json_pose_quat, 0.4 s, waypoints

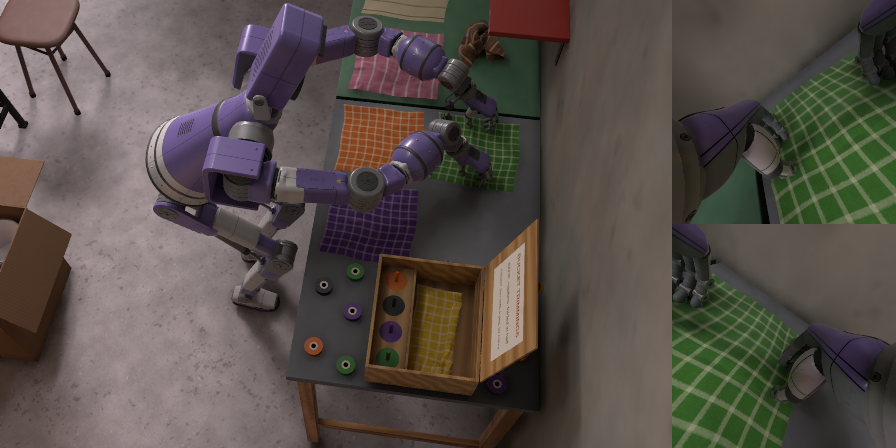R 699 58 795, 0 0 -100, 100 -6 0, 33, tips 15 21 125, 21 72 126, 4 67 125, -12 67 122. L 710 233 795, 1 0 -100, -100 6 -1, 33, tips 15 -22 125, 21 -75 126, 4 -67 125, -12 -67 122. Base. Camera 479 -1158 2583, -7 49 -87, 99 14 -1
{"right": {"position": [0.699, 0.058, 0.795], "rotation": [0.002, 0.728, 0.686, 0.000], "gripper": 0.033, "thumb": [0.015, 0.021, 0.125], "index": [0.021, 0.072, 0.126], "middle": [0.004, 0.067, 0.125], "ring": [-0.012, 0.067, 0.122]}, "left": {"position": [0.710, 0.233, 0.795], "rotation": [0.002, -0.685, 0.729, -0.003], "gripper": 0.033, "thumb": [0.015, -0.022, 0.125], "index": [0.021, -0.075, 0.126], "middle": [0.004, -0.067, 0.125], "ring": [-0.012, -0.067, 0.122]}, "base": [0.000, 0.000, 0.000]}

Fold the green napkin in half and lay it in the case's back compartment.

{"right": {"position": [0.699, 0.058, 0.790], "rotation": [0.001, 0.728, 0.686, -0.003], "gripper": 0.013, "thumb": [0.015, 0.029, 0.124], "index": [0.021, 0.072, 0.125], "middle": [0.004, 0.059, 0.125], "ring": [-0.012, 0.059, 0.122]}, "left": {"position": [0.710, 0.235, 0.791], "rotation": [0.000, -0.685, 0.729, 0.001], "gripper": 0.025, "thumb": [0.015, -0.026, 0.124], "index": [0.021, -0.073, 0.126], "middle": [0.004, -0.059, 0.125], "ring": [-0.012, -0.059, 0.122]}}
